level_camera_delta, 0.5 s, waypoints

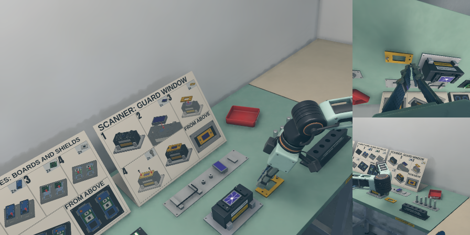R 146 735 650, -34 92 18, -42 2 -91, 7. Camera 793, -9 57 81, 99 16 0

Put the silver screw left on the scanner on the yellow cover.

R502517501502503504493
